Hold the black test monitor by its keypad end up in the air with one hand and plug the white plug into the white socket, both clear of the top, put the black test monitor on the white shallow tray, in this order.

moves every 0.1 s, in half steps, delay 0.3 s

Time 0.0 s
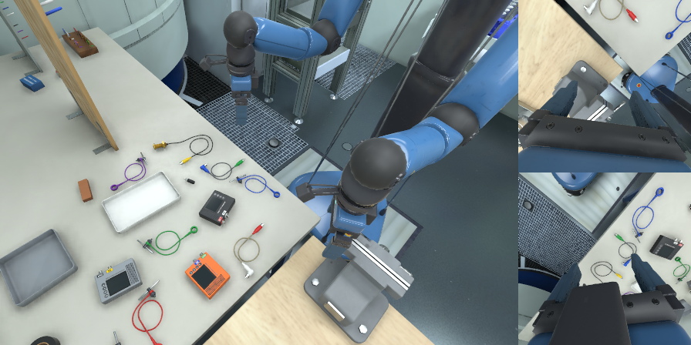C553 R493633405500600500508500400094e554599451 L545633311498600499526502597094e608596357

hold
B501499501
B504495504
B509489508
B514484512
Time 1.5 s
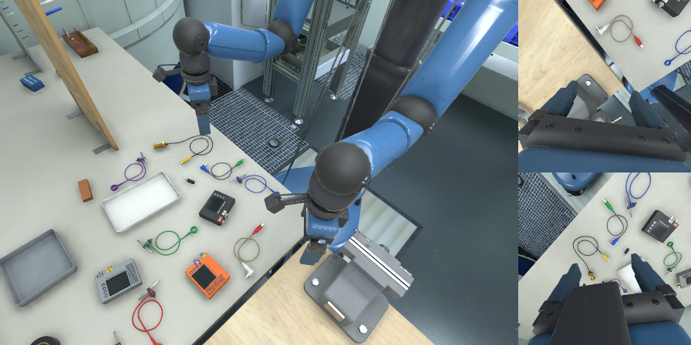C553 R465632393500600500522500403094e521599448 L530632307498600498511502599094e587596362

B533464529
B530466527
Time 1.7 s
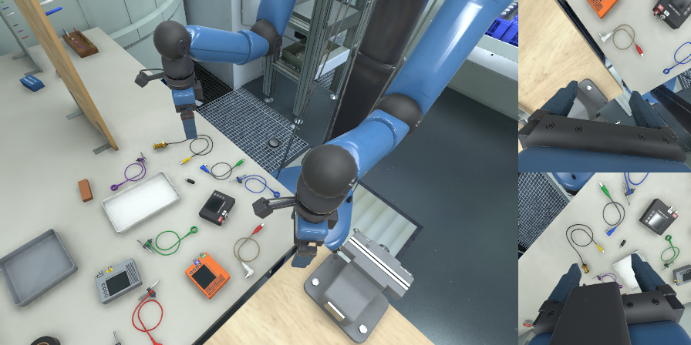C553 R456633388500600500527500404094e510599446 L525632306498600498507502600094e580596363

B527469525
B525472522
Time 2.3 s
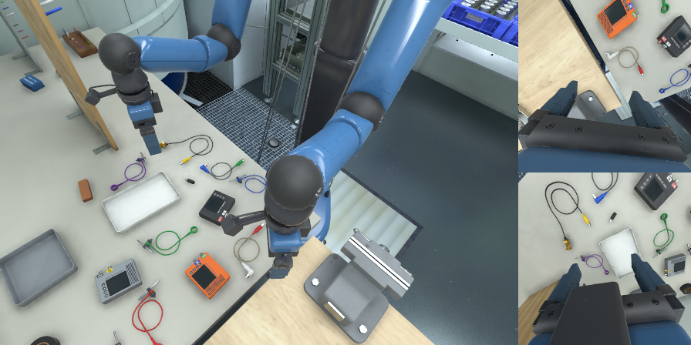C553 R435633374500600500538500408094e481599437 L513633301498600498495502600094e560596365

B505495504
hold
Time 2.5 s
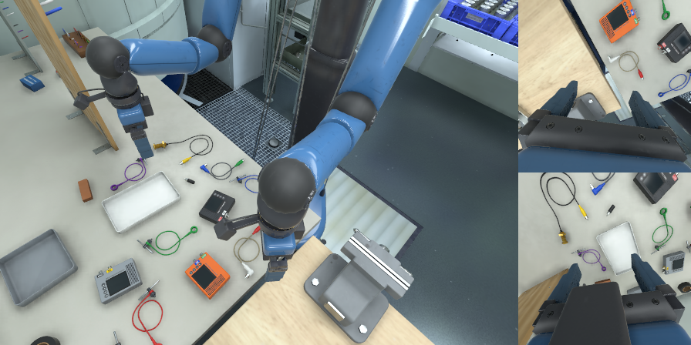C553 R431633371500600500540500409094e475599435 L511633300498600498492502600094e556596365

hold
hold
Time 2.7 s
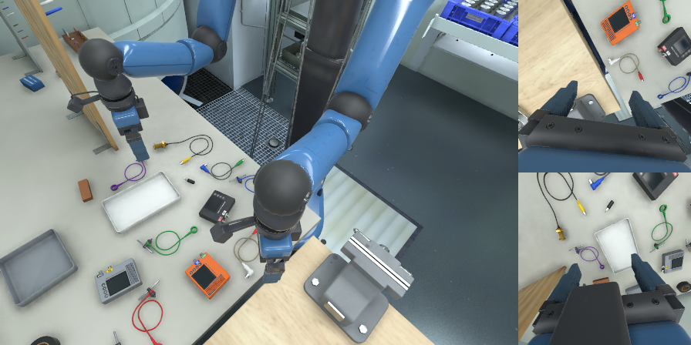C553 R429633370500600500542500409094e472599434 L510633299499600498491502600094e554596364

hold
hold
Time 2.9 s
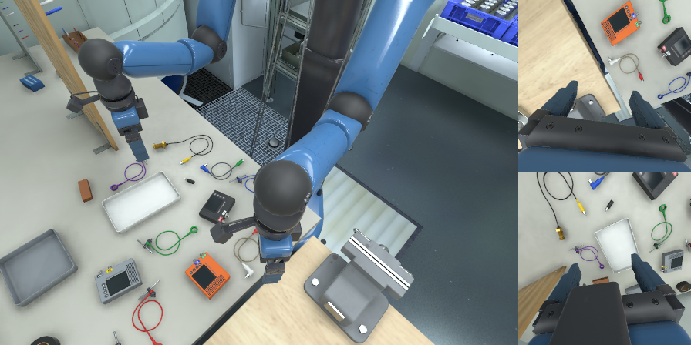C553 R430633370500600500542500409094e471599434 L510633299498600498491502600094e554596364

hold
hold
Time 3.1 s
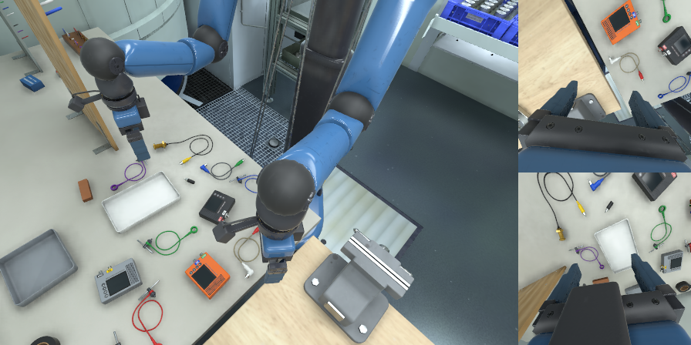C553 R430632370500600500542500409094e471599434 L511633299498600498491502600094e554596364

hold
hold
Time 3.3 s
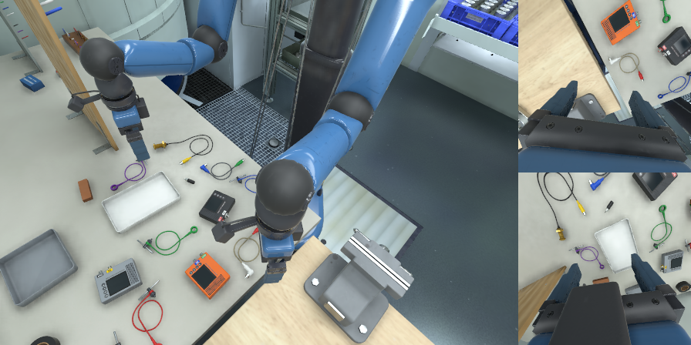C553 R430633370500600500542500409094e471599434 L511633299498600498491502600094e554596364

R507500499499508501500 L500502500499514501460
R514504498496520501500 L499504501499530501460
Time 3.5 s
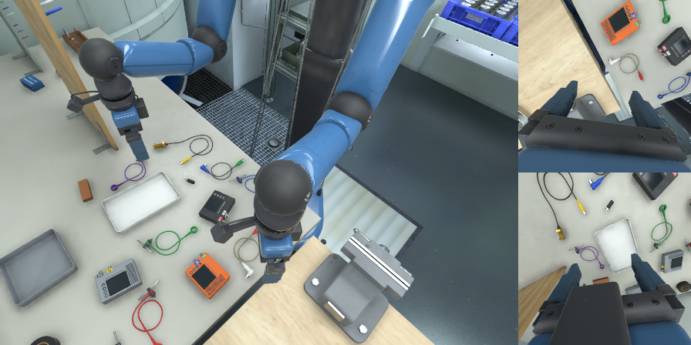C553 R430633370500600500542500409094e471599434 L510633299498600498491502600094e554596364

R526508496491534502500 L497508503497552503460
R534510493487544504500 L496510501493572504460
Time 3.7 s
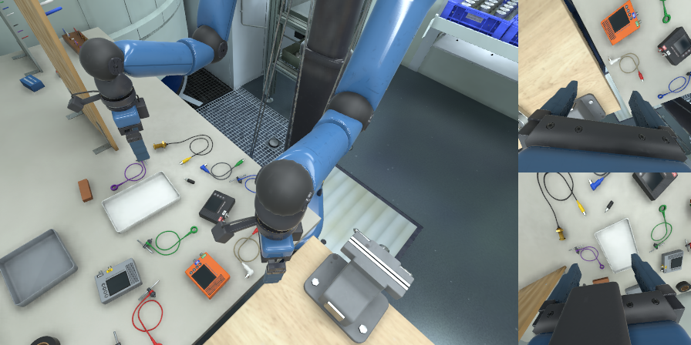C553 R430633370500600500541500409094e471599434 L511633299498600498493502600094e554596364

R543512491484552503500 L496512501490584504460
R549512491483556502500 L494514503488590505465
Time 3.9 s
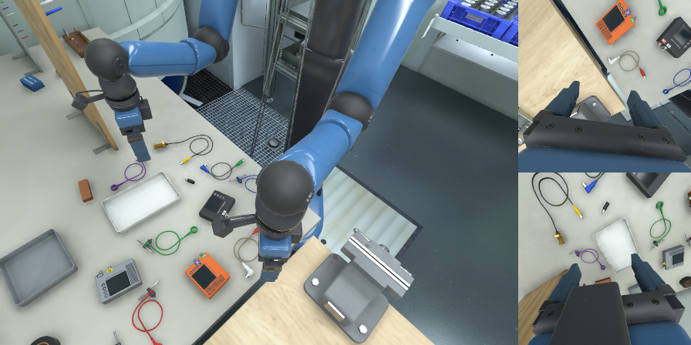C553 R432633369499600498531498405094e472600435 L510633299497600497508503600080e554596365

R550514490483558499500 L493516501486592505500
R550516490482558495500 L493518501483592502500
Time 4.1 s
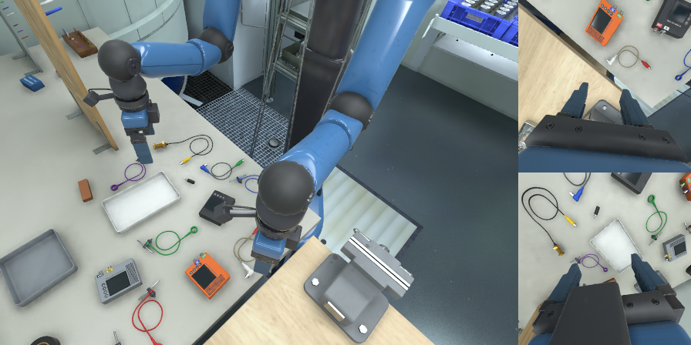C553 R436635368496600493513493401094e475601438 L510635299495600495537506593051e555597366

R553516490482558492500 L493520501482592498500
R556518490483558491500 L493520501482592498500
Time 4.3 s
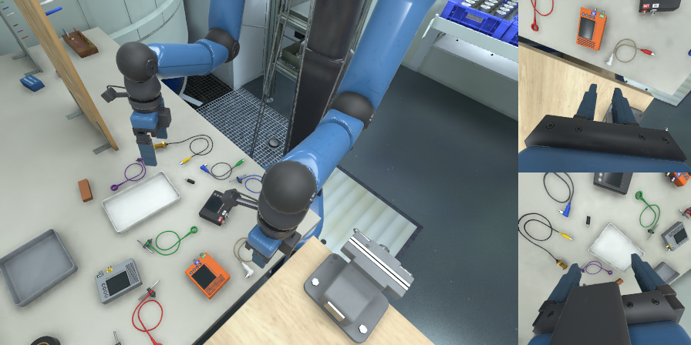C553 R442636367494599487492487401094e479603442 L509636299491599493566511574024e556598368

R557520489484560488500 L493520501482594498500
R557520489485562487500 L493520501482594495500
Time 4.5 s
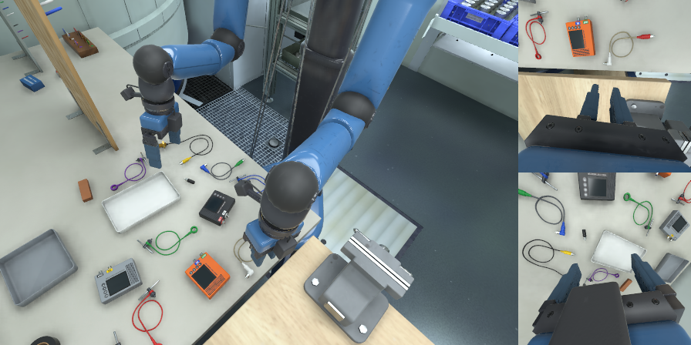C553 R447638366492598482469480407094e482604446 L508639299488599490588515545024e558599370

R557522489488562484500 L493522504482594492500
R556524490488562481500 L494522505482594492500
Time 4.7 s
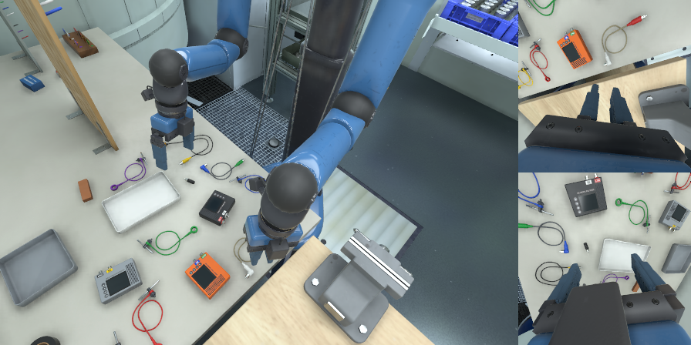C553 R452640365491597479454477414094e485606449 L507641299486598489597516520024e559600371

R553526490490562480500 L494522505485592492500
R551528491492562480500 L494524505488592492500
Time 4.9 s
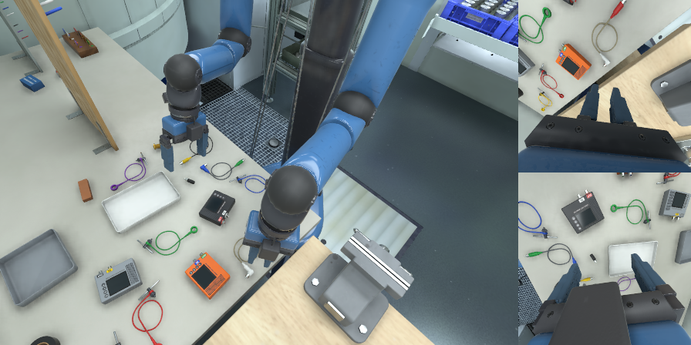C553 R460642364491596475429476434094e488606452 L506643299483598487596513474024e559601372

R549528491494564481500 L493524504490594492500
R543528491497564481500 L494524505492594494500
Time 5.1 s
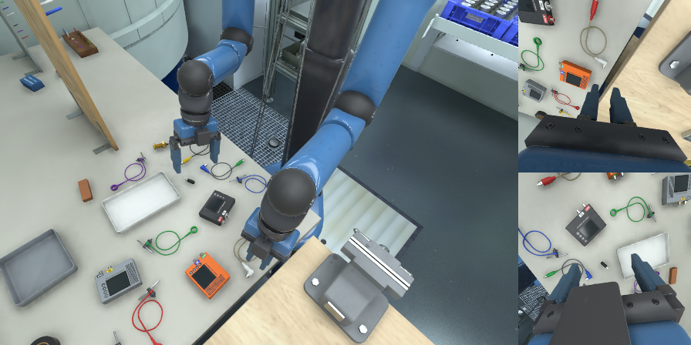C553 R466645363491596473414479454094e489607454 L506646300481597488580508441024e560601373

R537530490497564481500 L495524507493592495500
R532532490497562484500 L495524510494592497500
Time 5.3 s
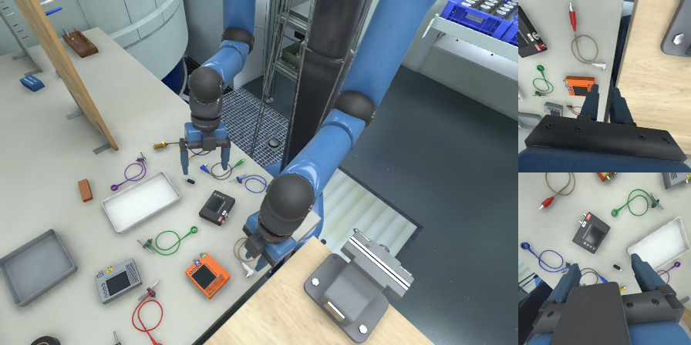C553 R472649362492596472404485476094e490607456 L505649301480598490555503416024e560601373

R526536490498556489500 L494522508497592500500
R519538491499546490500 L494524508500590503500
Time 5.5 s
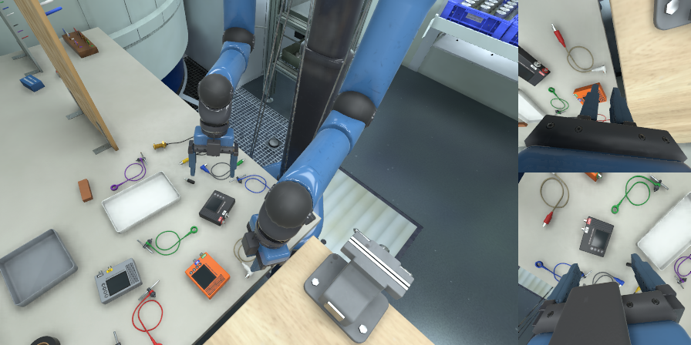C553 R477652361491596473400491501094e491607455 L504652301480598495522499402024e559601372

R512532492500528494500 L495528510504580504500
R506522495500514497500 L494530511505568506500
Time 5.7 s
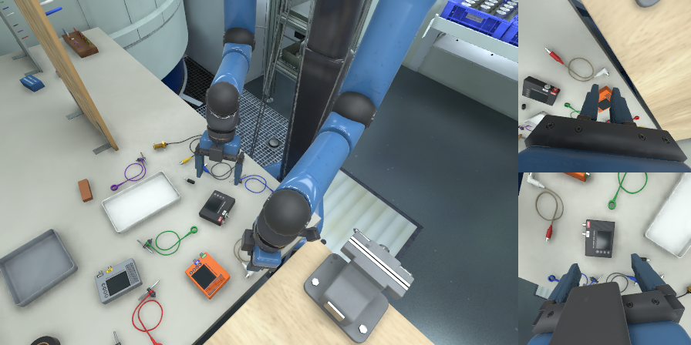C553 R480656360490596474403497524094e491607455 L504654302480598500486497401024e558600370

R503512497 L495526510506546503500
L497520508504526502500
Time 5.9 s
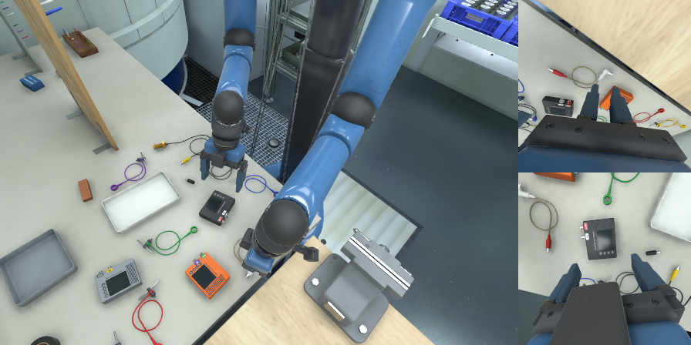C553 R482660359489596476408499539094e491606453 L503657303480598508455498411024e557598368

R501498501500500500500 L497508506504512502500
L500502503
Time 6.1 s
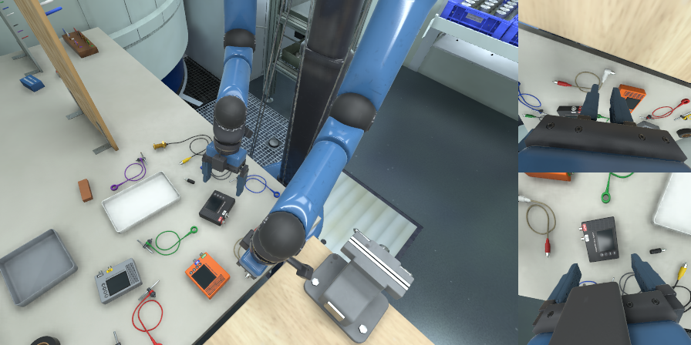C553 R482662358489597477410500543094e492606452 L502661304481597515435499424024e556597364

hold
hold
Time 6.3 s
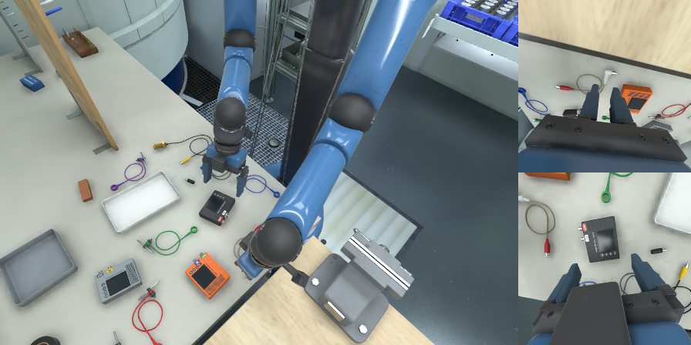C553 R482662358489597477410500543094e492606452 L502663305481597518430500429024e554595363

R499508496 L499508499
R498516491500502500500 L497518500499502499500
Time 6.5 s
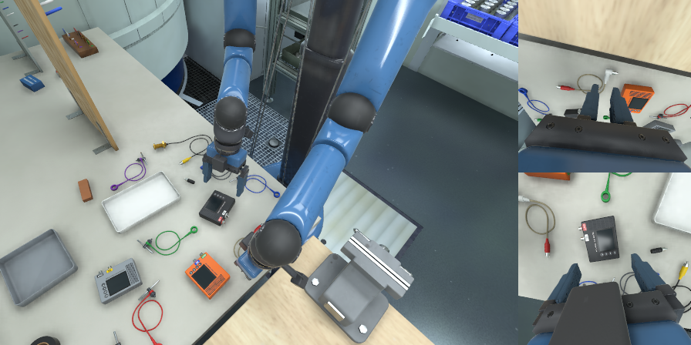C553 R483662358489597477410500543094e492606452 L502663305481596519429500429024e554595362

R496528490 L494528500
R495536488 L494536503
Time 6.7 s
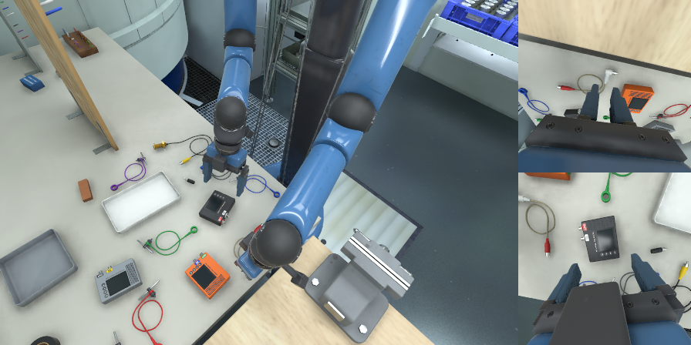C553 R483662358489597477410500543094e492606452 L502663305481596519429500429024e554595362

R496538487 L494538505
R496534490 L494534505499500501500
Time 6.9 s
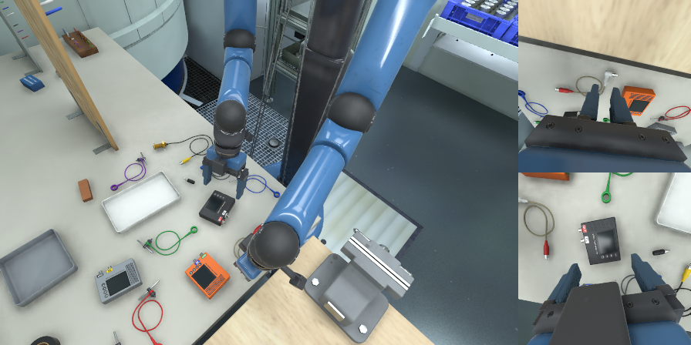C553 R482665357489597477410500544094e491606451 L502666305482597518429500430024e554595361

R496528493 L496526504
R497520494 L496518504
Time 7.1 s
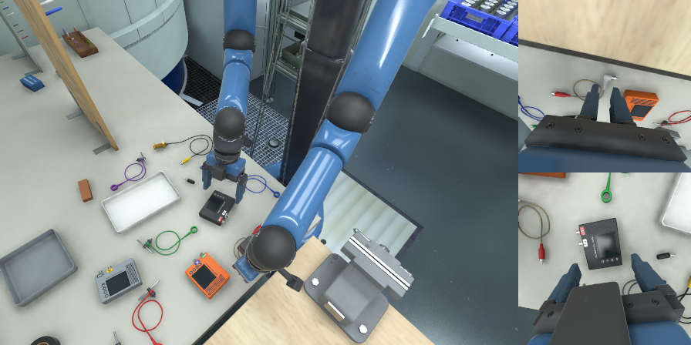C553 R482669355489597477410500544094e491606449 L501670305482597519429500430024e553594360

R497514497 L497512503
R499508499 L500508503
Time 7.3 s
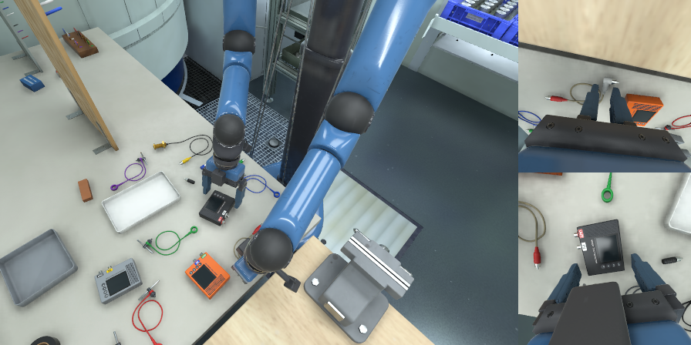C553 R481673354489597477410500544094e491605448 L500674306482597518429500430024e552593360

R500504500
L500502500
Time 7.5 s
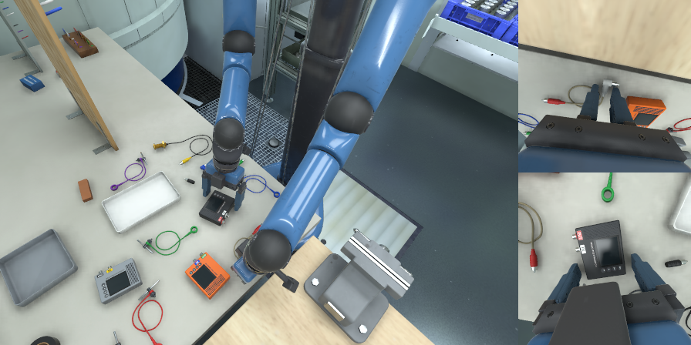C553 R481675354489597477410500544094e491605446 L500676306482597518429500430024e551593359

hold
R500498500500502500460 L500500500500500500476
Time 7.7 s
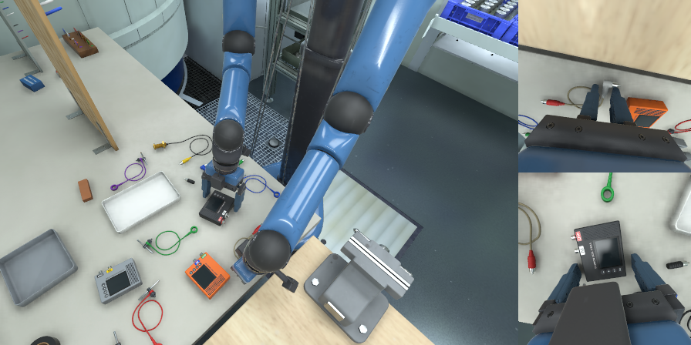C553 R481676354489597477410500544094e491605446 L500676306482597518429499430024e551593359

R500500500500502500460
R500500500500500500460
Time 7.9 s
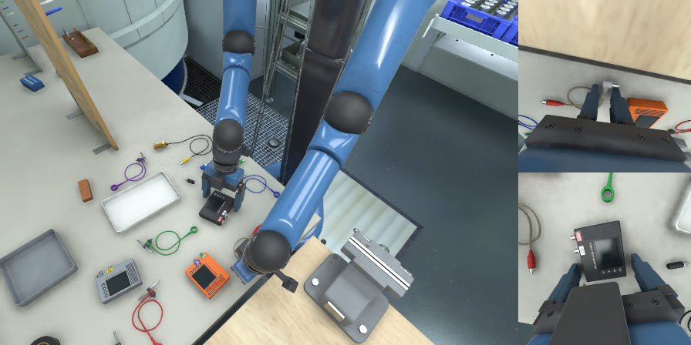C553 R481676354489597477410500544094e491605446 L500676306482597518429500430024e551593359

hold
R500500500500500500460
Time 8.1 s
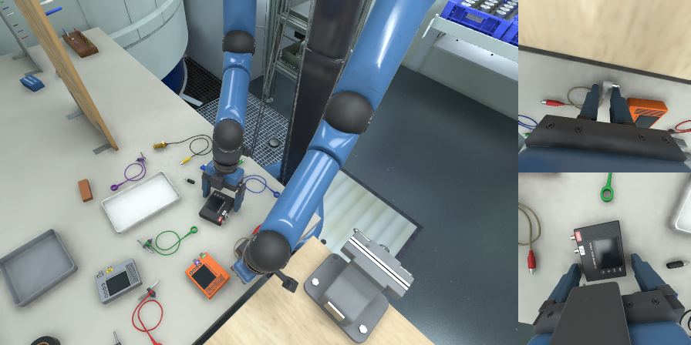C553 R481676354489597477410500544094e491605446 L500676306482597518429500430024e551593359

R500500500500500500460
R500500500500500500490
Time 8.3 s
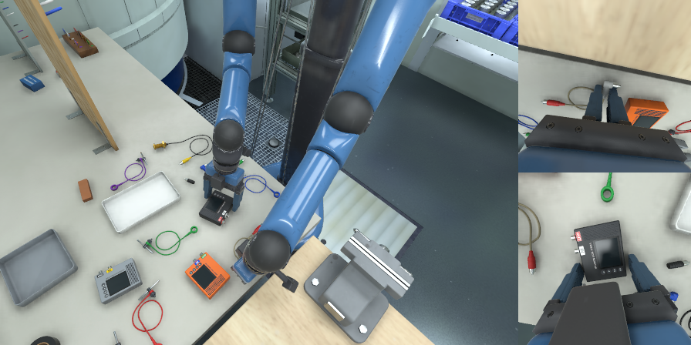C553 R481676354489597477410500544077e491605446 L500676306482597518429499430011e551593359

R500500500500500500490
R500500500500500500490
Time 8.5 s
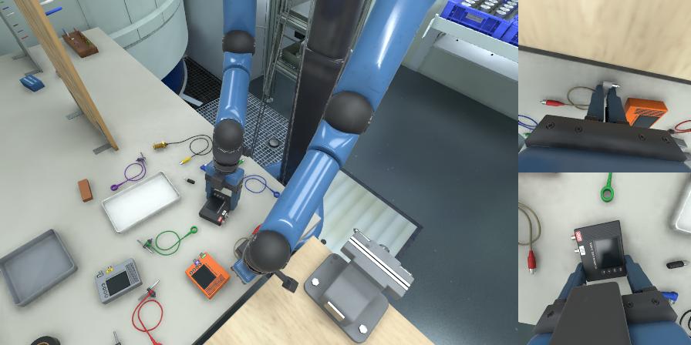C553 R481676354489597477410500544070e491605446 L500676306482597518429499430010e551593359

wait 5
R500486500 L503486500
R497470500497498500500 L504468499497500500500
R493450498493492501500 L507444496496500501500
R490430495490486504500 L510424496496502504500
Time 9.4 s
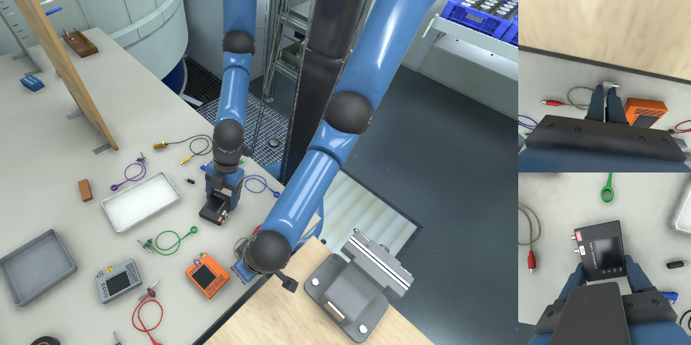C553 R481676354489597477410500544070e491605446 L500676306482597518429499430010e551593359

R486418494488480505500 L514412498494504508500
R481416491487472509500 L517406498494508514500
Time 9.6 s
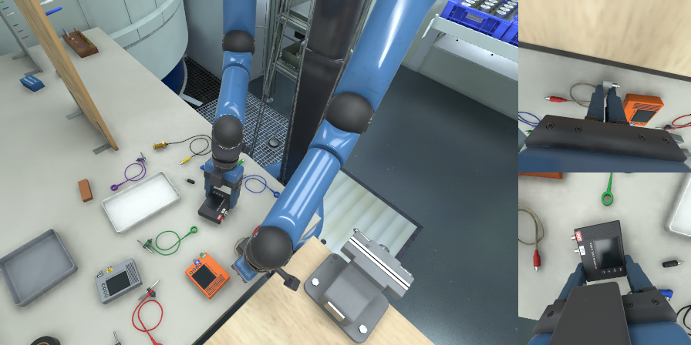C553 R480672353489596475410501543070e491605447 L500672306482597517429498430010e552594361

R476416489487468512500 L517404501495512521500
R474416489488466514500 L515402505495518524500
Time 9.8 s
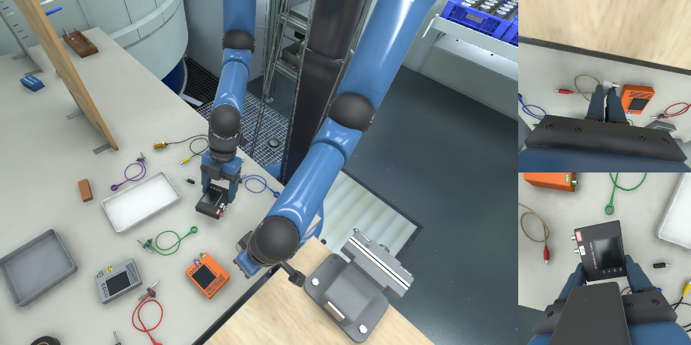C553 R479666353489595472408501539070e491606449 L501665305480597515428496430010e555596364

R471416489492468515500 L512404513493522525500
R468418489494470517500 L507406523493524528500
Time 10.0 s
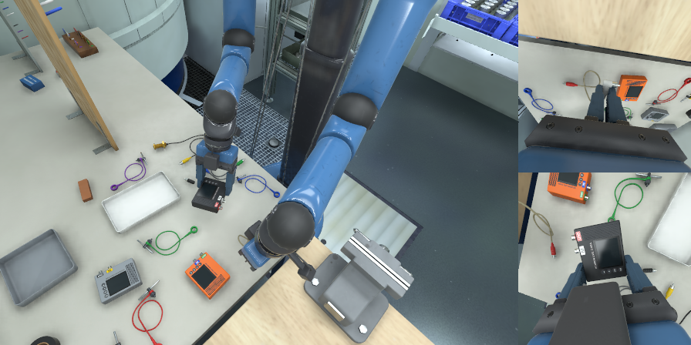C553 R477654352490593464403499526070e491606452 L503652305474596512426489434010e558598367

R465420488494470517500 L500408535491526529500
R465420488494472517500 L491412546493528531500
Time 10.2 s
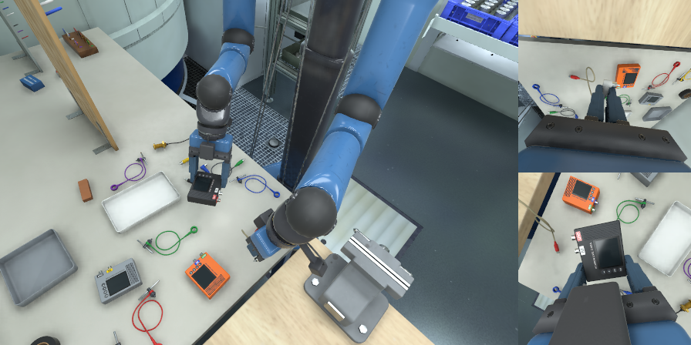C553 R474644351490591459401495513070e490606453 L505641306466593512423480439010e561600369

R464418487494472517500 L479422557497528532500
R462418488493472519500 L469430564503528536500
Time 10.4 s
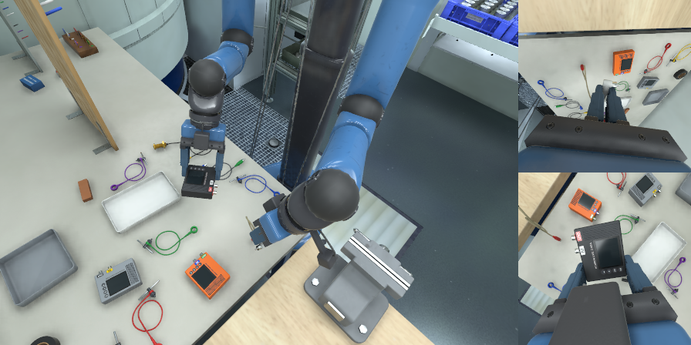C553 R470635349489589456401489501070e490606451 L506631309457590512421469447010e563601371

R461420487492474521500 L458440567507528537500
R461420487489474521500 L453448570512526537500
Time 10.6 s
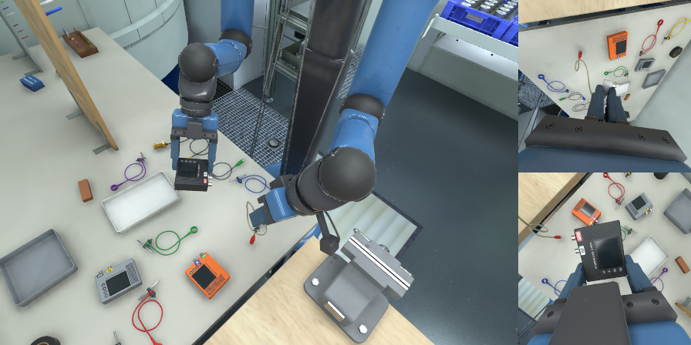C553 R466626348489587452402482491070e489606449 L504621315449585514420459457010e565602373

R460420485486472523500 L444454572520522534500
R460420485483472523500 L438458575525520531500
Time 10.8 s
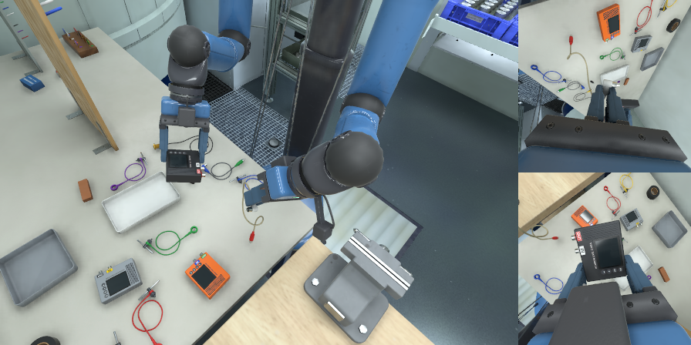C553 R462617346488585449405474481070e487605446 L500614322440577521422448465010e566603375

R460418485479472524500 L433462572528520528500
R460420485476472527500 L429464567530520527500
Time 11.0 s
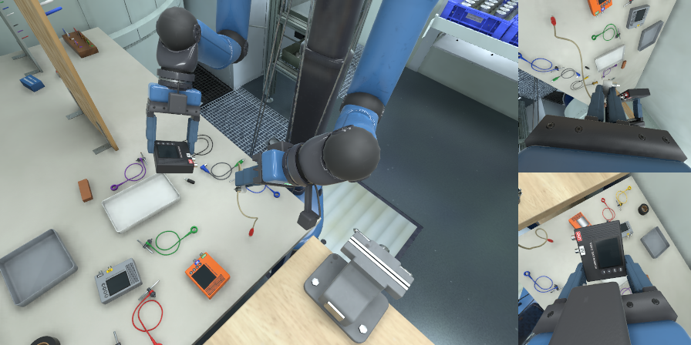C553 R457609345486582444410466472070e485604443 L495609330432567530426440469010e566603377

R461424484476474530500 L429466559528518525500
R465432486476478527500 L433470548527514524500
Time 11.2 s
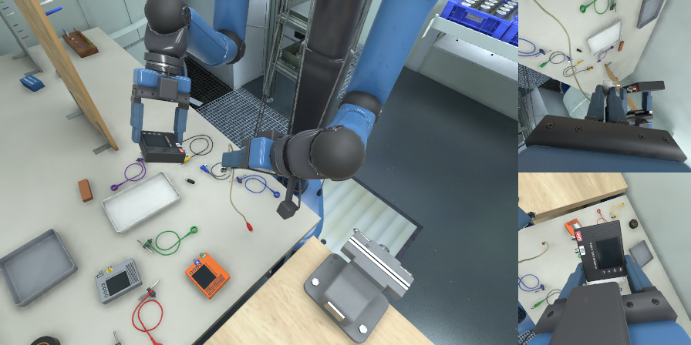C553 R453600343486576437417456465070e483603441 L488604338428556542431435468010e565603378

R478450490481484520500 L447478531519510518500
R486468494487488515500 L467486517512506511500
